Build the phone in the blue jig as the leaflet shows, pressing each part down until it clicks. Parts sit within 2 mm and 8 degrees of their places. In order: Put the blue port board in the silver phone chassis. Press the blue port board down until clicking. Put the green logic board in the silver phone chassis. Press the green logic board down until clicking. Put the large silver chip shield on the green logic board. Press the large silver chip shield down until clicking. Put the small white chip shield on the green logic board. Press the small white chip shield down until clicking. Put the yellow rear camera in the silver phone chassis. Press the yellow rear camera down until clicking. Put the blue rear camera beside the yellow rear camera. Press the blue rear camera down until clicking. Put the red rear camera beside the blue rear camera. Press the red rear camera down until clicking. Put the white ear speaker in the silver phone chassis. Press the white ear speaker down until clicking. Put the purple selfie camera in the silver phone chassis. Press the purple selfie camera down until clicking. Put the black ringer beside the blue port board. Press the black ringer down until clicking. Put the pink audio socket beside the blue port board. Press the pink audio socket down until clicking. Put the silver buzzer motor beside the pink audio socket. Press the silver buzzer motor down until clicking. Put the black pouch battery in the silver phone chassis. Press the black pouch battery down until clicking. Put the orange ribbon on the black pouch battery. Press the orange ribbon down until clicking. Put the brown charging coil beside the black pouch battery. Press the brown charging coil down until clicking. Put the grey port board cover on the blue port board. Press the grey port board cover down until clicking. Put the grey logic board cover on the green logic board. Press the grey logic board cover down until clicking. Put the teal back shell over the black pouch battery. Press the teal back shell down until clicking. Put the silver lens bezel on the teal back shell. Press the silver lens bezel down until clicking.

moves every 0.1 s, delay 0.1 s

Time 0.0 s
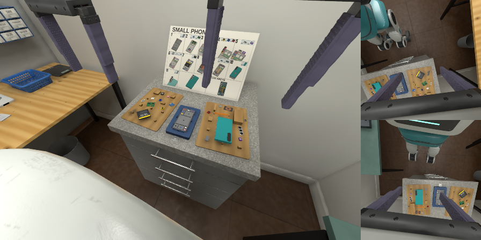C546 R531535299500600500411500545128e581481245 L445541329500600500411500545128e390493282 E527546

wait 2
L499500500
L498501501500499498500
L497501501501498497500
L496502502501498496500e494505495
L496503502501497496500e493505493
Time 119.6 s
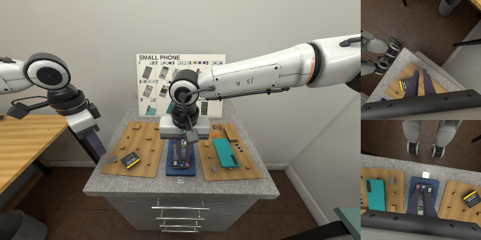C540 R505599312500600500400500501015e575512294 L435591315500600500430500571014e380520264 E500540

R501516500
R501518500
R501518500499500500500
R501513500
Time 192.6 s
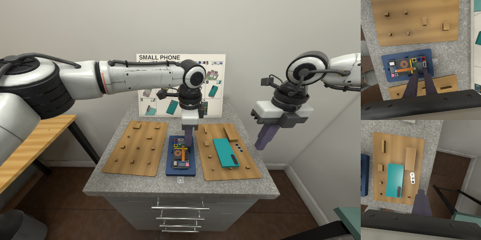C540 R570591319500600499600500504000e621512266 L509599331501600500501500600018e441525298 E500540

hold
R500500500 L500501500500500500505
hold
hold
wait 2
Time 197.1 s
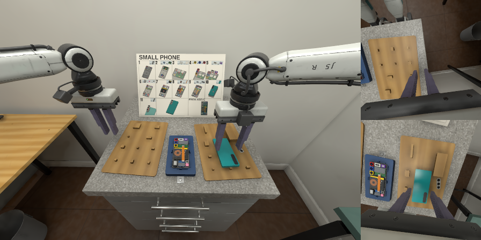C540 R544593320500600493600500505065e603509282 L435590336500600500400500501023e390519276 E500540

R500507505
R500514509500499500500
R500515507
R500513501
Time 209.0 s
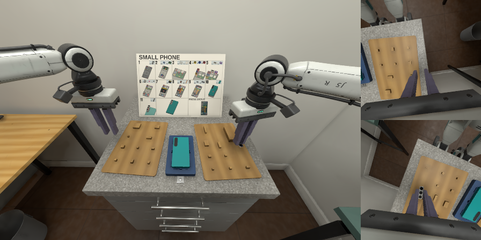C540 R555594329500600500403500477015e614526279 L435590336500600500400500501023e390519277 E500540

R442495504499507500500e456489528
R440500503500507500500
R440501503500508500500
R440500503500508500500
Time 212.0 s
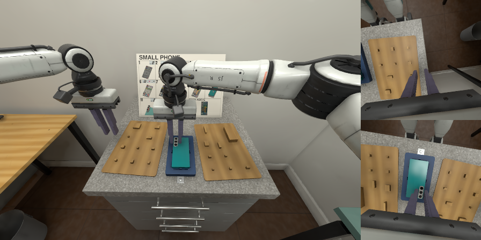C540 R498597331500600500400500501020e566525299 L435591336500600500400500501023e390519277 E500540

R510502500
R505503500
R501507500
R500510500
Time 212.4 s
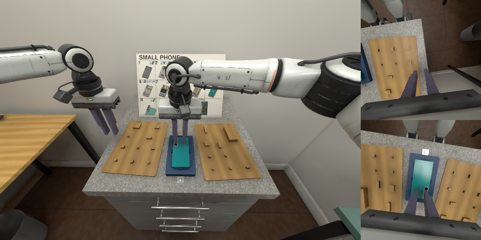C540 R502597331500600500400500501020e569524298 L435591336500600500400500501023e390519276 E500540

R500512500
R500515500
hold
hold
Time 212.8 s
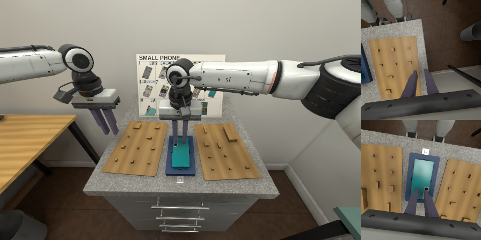C540 R501598332499600501400499501019e570525299 L435590337500600500400500501023e390519277 E500540

R500508500
R500502500
R500498500
R500496500
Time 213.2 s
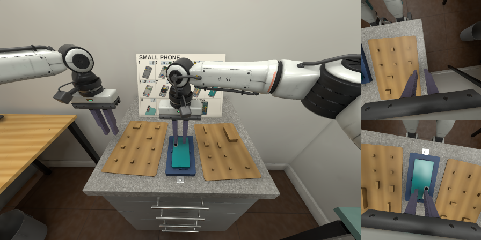C540 R502597331499600500400499501020e570525299 L435591336500600500400500501023e390519277 E500540

R499496499
hold
R500499500
hold
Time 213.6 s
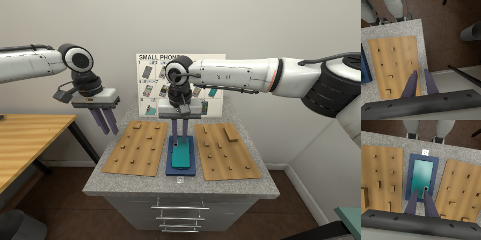C540 R502596331500600500400500501020e569524298 L435590336500600500400500501023e390519276 E500540

hold
hold
R503482499500500500540
R509466496500500500540
R527470488500500500540
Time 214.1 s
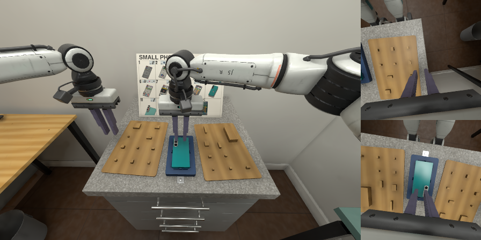C540 R503591331500600500400500501023e570522298 L435591336500600500400500501023e390519276 E500540

R546482481500500500540
R556490478500500500524e557491481
R558494476
R555495476
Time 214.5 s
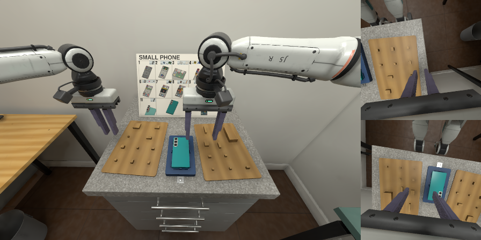C540 R523583323499600501400499501080e588517292 L435591336500600500400500501023e390519276 E500540

R552496477
R541497482
R527498488
R513500494
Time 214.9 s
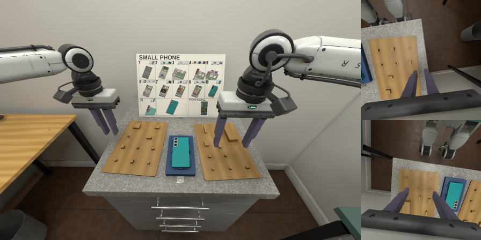C540 R543581314499600501400499501080e609518281 L435591336500600500400500501023e390519277 E500540

hold
R501501500
hold
R500500500
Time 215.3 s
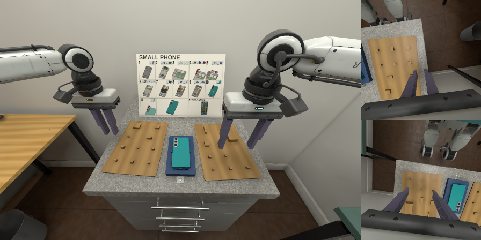C540 R545581313500600501400500501080e612518279 L435591336500600500400500501023e390519276 E500540

hold
hold
hold
hold
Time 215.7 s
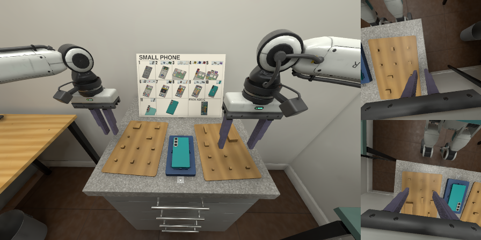C540 R545581313500600500400500501080e612518279 L435591336500600500400500501023e390519277 E500540

hold
hold
hold
hold
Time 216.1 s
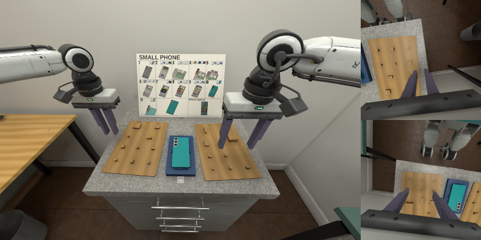C540 R545581313500600500400500501080e612518279 L435591336500600500400500501023e390519277 E500540

done
